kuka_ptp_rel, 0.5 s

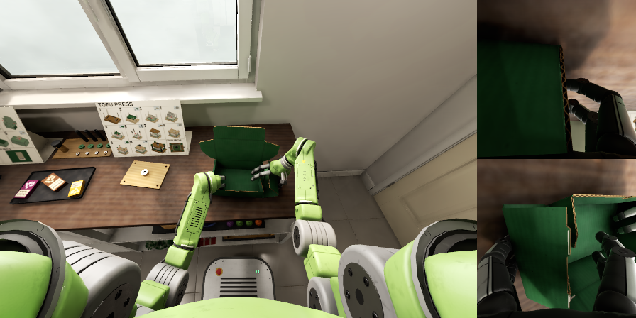R joints 7 -9 54 58 158 134 45, 492 -132 58, -4 45 -89, 8 89 45, 123, tips 18 -70 147, 18 70 147, -18 70 147, -18 -70 147. L joints -15 -22 33 91 145 88 79, 509 127 14, 50 3 -87, -2 100 3, 10, tips 19 11 127, 18 -15 127, -18 -17 128, -18 4 131. Torso joints 728. Base. Head 0 54. Camera 106 -1 765, 59 0 -81, 0 -100 0

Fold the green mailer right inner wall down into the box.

R: PTP_REL {A1 -4.24, A2 -0.53, A3 3.76, A4 1.97, A5 -2.75, A6 4.96, A7 2.82}
R: GRIP(122.6)
L: GRIP(6.8)
